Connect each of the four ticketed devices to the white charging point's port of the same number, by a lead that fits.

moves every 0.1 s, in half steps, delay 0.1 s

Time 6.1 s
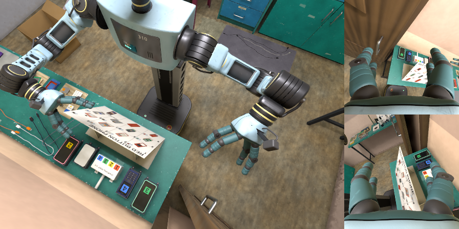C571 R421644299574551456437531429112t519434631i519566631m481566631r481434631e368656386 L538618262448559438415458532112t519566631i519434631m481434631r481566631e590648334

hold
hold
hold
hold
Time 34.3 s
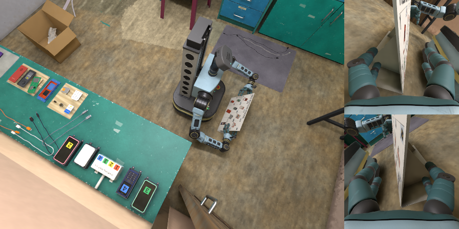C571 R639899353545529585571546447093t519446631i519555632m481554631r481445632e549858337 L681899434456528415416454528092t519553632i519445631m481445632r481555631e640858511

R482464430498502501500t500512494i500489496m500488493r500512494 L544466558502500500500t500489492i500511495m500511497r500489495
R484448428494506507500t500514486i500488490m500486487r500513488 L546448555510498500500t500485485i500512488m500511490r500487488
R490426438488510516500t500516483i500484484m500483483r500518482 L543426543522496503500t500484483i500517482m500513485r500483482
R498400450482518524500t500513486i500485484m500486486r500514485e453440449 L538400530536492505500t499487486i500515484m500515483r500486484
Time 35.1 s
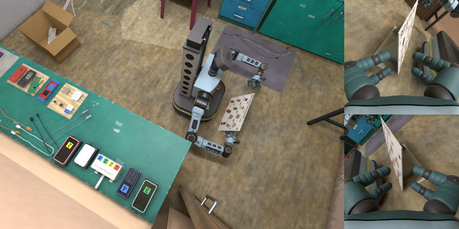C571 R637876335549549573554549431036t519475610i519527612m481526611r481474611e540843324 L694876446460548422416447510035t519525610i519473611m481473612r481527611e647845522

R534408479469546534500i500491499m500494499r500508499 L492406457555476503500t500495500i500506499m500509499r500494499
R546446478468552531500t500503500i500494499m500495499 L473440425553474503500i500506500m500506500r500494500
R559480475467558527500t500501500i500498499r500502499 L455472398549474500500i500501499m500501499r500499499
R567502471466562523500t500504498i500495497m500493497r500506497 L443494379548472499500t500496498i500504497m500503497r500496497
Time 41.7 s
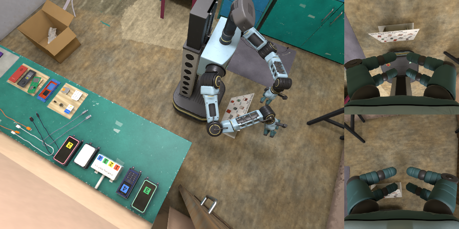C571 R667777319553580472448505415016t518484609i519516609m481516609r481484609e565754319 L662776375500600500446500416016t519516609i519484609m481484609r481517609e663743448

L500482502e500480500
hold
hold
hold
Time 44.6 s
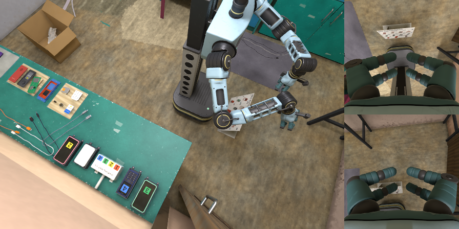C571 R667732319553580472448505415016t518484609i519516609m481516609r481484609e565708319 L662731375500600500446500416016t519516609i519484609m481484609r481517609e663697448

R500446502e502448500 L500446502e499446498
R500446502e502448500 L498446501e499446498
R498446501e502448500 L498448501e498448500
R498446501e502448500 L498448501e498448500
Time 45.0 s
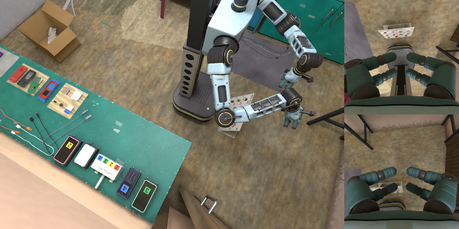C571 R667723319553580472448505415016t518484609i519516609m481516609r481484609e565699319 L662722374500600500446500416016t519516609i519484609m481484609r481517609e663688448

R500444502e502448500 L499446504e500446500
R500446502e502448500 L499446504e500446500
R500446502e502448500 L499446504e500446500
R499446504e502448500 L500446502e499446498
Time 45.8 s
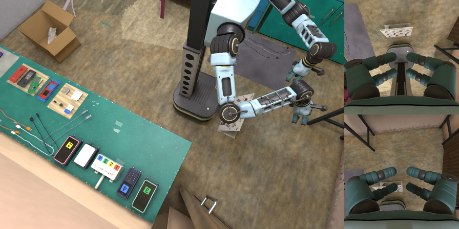C571 R667706319553580472448505415016t518484609i519516609m481516609r481484609e565682319 L662705374500600500446500416016t519516609i519484609m481484609r481517609e663671448

R500446502e502448500 L499444504e500446500
R498446501e502448500 L500446502e499446498
R497446503e502448500 L500446502e499446498
R497446503e502448500 L500448502e499446498
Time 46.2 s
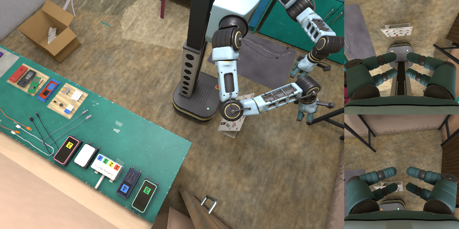C571 R667698319553580472448505415016t518484609i519516609m481516609r481484609e565674319 L662696374500600500446500416016t519516609i519484609m481484609r481517609e663663448

R499446504e502448500 L497448503e500446500
R500450502e501448502 L497452503e500448500
R500456502e500450502 L499458504e498450501
R500466502e500460502 L499466504e498460500
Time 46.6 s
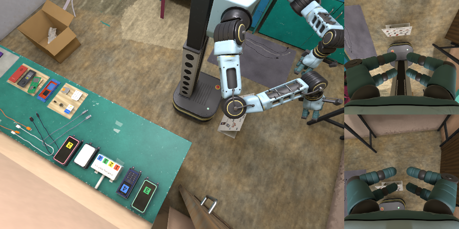C571 R667689319553580472448505415016t518484609i519516609m481516609r481484609e565665319 L662688374500600500446500416016t519516609i519484609m481484609r481517609e663654448

R499476504e501472502 L499476504e498472500
R499486504
L500492502
hold
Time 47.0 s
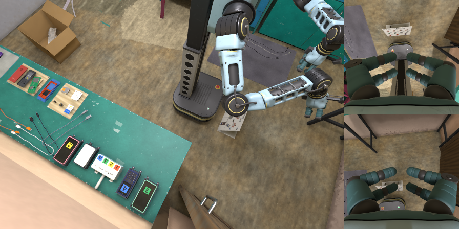C571 R667685319553580472448505415016t518484609i519516609m481516609r481484609e565660320 L662684374500600500446500416016t519516609i519484609m481484609r481517609e663649448

hold
hold
hold
B498498495
B494494484
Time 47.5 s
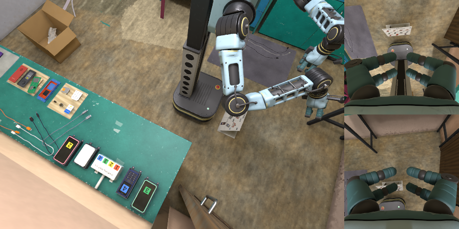C571 R667685319553580472448505415016t518484609i519516609m481516609r481484609e565659320 L662683374500600500446500416016t519516609i519484609m481484609r481517609e663649448

B488490470
B482486457
B477483445
B474480437
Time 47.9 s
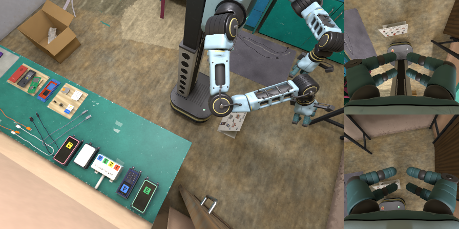C571 R647685308550580467439505421016t518484609i519516609m481516609r481484609e549659319 L648684364500600500438500422016t519516609i519484609m481484609r481517609e657649439

B471478430
R500498502 B470476426
B469476425
B469477426
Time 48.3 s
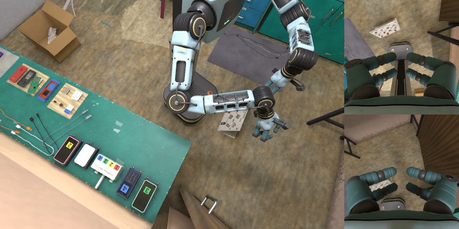C571 R602685291542580457424505435016t518484609i519516609m481516609r481484609e510659323 L614683346500600500423500437016t519516609i519484609m481484609r481517609e640649418

B471478429
B474480436
B478482445
B482486456
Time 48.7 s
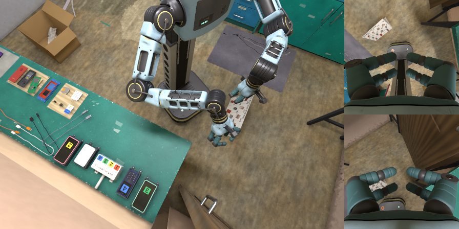C571 R556685285533580449412505452016t518484609i519516609m481516609r481484609e472659335 L579683336501600500411500454016t519516609i519484609m481484609r481517609e619649401

B487490468
B492494481
B498497492
B502498494
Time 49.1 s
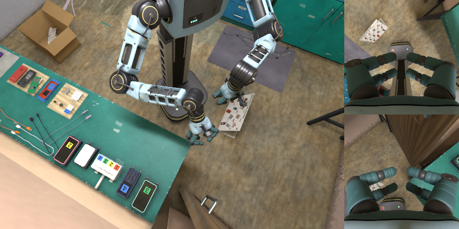C571 R537685285528580447409505460016t518484609i519516609m481516609r481484609e454659344 L564683334501600500408500462016t519516609i519484609m481484609r481517609e608649395

B505496488
B507493479
B509490470
B512487462
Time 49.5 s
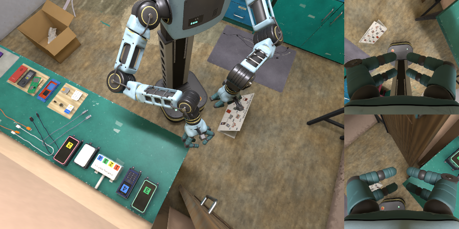C571 R530685282525580445407505464016t518484609i519516609m481516609r481484609e450659344 L560683329500600500406500466016t519516609i519484609m481484609r481517609e605649389

B514485455
B516483448
B517480442
B519478437
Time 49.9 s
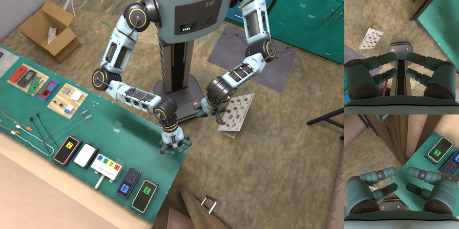C571 R504685274517580442403505477016t518484609i519516609m481516609r481484609e435659346 L540683316500600500402500479016t519516609i519484609m481484609r481517609e595649371

B521477432
B522475427
B522474423
B523473420
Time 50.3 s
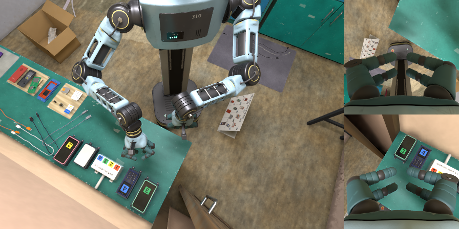C571 R464685269505580440400505498016t518484609i519516609m481516609r481484609e413659354 L509683303500600500400500500016t519516609i519484609m481484609r481517609e574649345

B524472418
B525471417
B525471417
B525471417
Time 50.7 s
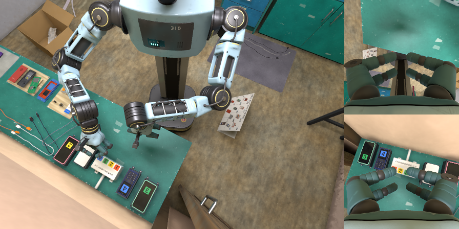C571 R418685274490580441403505523016t518484609i519516609m481516609r481484609e389659369 L469683296500600500403500525016t519516609i519484609m481484609r481517609e544649321

B524472417
B523472419
B523473422
B522475426
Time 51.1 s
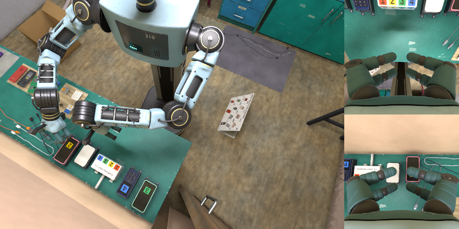C571 R374685290476580445411505546016t518484609i519516609m481516609r481484609e369659389 L429683299500600500412500548016t519516609i519484609m481484609r481517609e508649305

B521476430
B520478435
B518480441
B516482447
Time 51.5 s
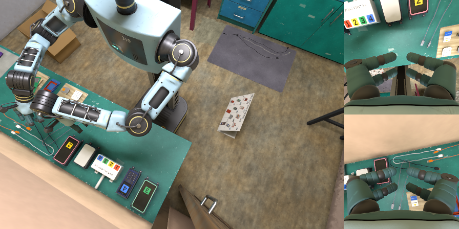C571 R341685311465580451423505563016t518484609i519516609m481516609r481484609e357659410 L397683309500600500424500565016t519516609i519484609m481484609r481517609e474649298

B514484453
B512487460
B510489467
B508492475
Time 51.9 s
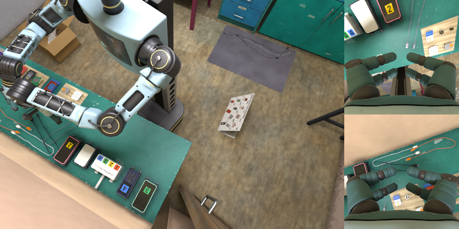C571 R323685329459580456432505573016t518484609i519516609m481516609r481484609e351659426 L378683319500600500433500575016t519516609i519484609m481484609r481517609e451649298

B505495483
B502497492
hold
hold
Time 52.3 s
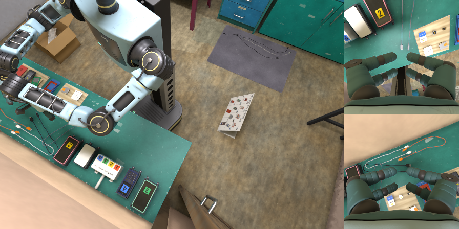C571 R317685335457580458435505576016t518484609i519516609m481516609r481484609e350659432 L372683323500600500437500577016t519516609i519484609m481484609r481517609e442649299

hold
hold
R502502500 L502500500
R502510500 L502508500
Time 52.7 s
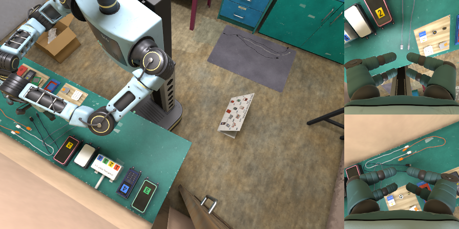C571 R318685335457580458435505576016t518484609i519516609m481516609r481484609e350659432 L372683323500600500437500577016t519516609i519484609m481484609r481517609e442649299

R504526501 L504520501
R501566502 L504548499
R499606504 L502578499
R499634504500502500500 L500606498
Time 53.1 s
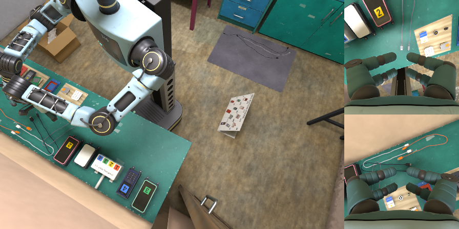C571 R318691335457580458435505576016t518484609i519516609m481516609r481484609e351661432 L372688323500600500437500577016t519516609i519484609m481484609r481517609e443650299

R499640504e528536503 L500624500500502500500
R501612504e521526499 L500632500
R503576505 L502634500
R503540503 L502628500
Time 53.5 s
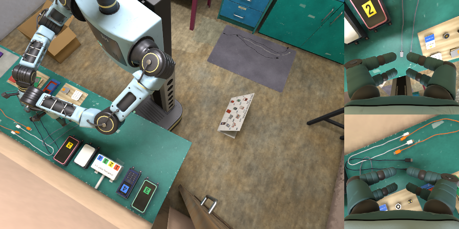C571 R317712335457580458436505576016t518484609i519516609m481516609r481484609e355666433 L372708322501600500437501578016t519516609i519484609m481484609r481517609e445657302

L502616500
L502588500
L502558500
L502528500
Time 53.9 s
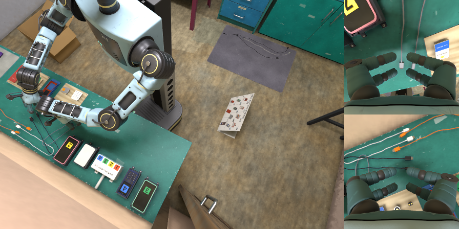C571 R317715336457580458436505576016t518484609i519516609m481516609r481484609e356667434 L371726322501600500437501578016t519516609i519484609m481484609r481517609e446662307

hold
hold
hold
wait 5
L505506503502502500500e499496498
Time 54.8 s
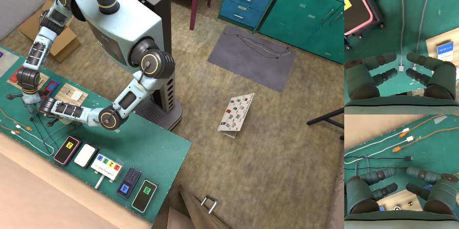C571 R317715336457580458436505576016t518484609i519516609m481516609r481484609e356667434 L371728322500600500437500578016t519516609i519484609m481484609r481517609e446663308

L511516507
L519534513
R504498499 L527550517
L523560516500502500500
